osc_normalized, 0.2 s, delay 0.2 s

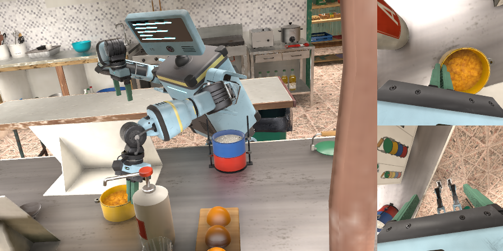R 432 -2 253, 0 0 -100, 0 -100 0, 110. L 656 474 63, 24 9 -97, 36 -93 0, 4. Base. Camera 961 1357 659, -49 -79 -38, -82 56 -11

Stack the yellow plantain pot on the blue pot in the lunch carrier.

[0.000, 0.000, 0.000, 0.000, 0.000, 0.000, -1.00, -0.010, 0.011, 0.105, 0.000, 0.000, 0.000, 1.00, 0.000, 0.000, 0.000]
